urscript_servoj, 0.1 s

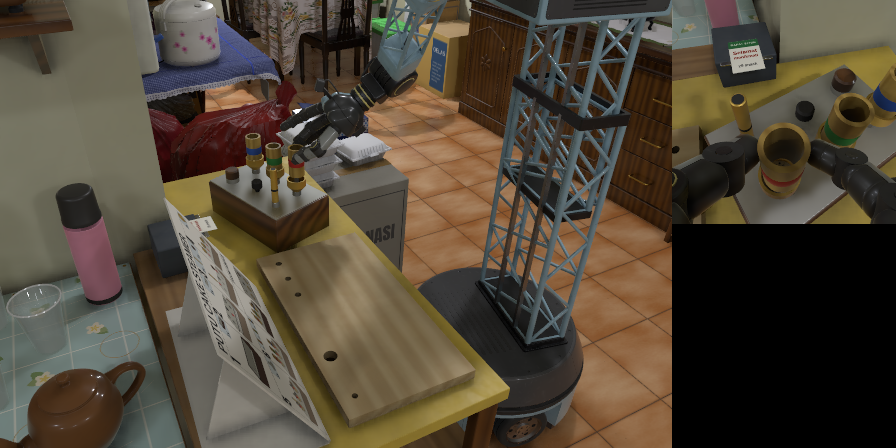R joints -49 80 -31 132 11 -63 139, 625 53 1009, 78 -6 -62, -8 -100 0, 31, tips 0 -29 176, 30 98 175, 0 26 178, -30 95 176. Torso joints 850. Camera 828 1239 1595, -20 -81 -55, -97 24 -1
servoj([-0.8512, 1.3915, -0.5468, 2.3031, 0.1997, -1.1038, 2.4198])
rq_move(203)
set_thumb([0.000, -0.029, 0.176])
set_index([0.030, 0.098, 0.175])
set_middle([0.000, 0.026, 0.178])
set_ring([-0.030, 0.095, 0.176])
set_torso([0.850])

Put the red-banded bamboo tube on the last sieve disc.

servoj([-0.8494, 1.3876, -0.5454, 2.3015, 0.2000, -1.0955, 2.4208])
rq_move(228)
set_thumb([0.000, -0.020, 0.174])
set_index([0.030, 0.097, 0.176])
set_middle([0.000, 0.014, 0.175])
set_ring([-0.030, 0.094, 0.176])
